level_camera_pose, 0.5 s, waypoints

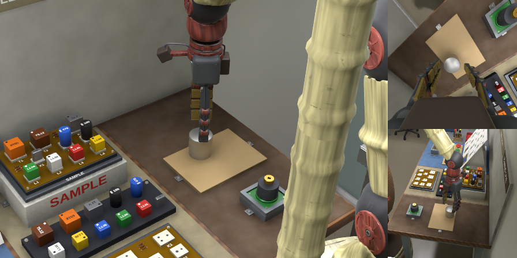R 44 813 1078, 0 100 -1, 5 -1 -100, 65. Camera 1744, 2 61 79, 100 -3 0
R511703519500600499505499400065

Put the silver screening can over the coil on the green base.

R510710520501600499505499400047
